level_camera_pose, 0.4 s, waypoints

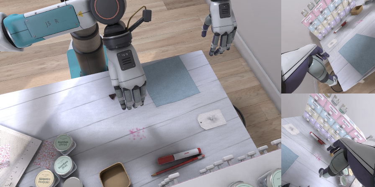R 4 493 280, 0 100 0, 39 0 -92, 66, tips 15 7 122, 21 88 123, 4 88 123, -12 89 120, -28 91 104. L 254 532 490, 0 100 0, -23 0 97, 67, tips 15 -6 122, 21 -88 123, 4 -88 123, -12 -89 120, -28 -91 104. Camera 1405, 4 88 48, 100 -5 0
R501623320500600500539500408066t500500500i500500500m500500500r500500500l500500500 L564633373500600500477500597067t500500500i500500500m500500500r500500500l500500500

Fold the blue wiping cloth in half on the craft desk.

R506635339500600500548500412041t500511500i500483500m500484500r500483500l500486504 L550646366500600500483500599042t500489500i500517500m500512500r500517500l500514504
